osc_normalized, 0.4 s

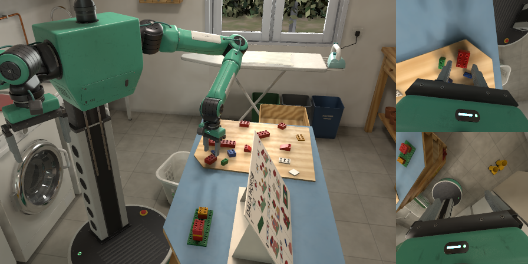R 445 -368 412, 0 0 -100, 0 -100 0, 110. L 395 290 61, 0 0 -100, -100 -6 0, 49. Base. Camera 1193 -569 840, -62 60 -50, 71 71 -2

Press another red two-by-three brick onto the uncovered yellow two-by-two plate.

[0.000, 0.000, 0.000, 0.000, 0.000, 0.000, -1.00, -0.003, 0.009, -0.079, 0.000, 0.000, 0.000, 0.11, 0.000, 0.000, 0.000]
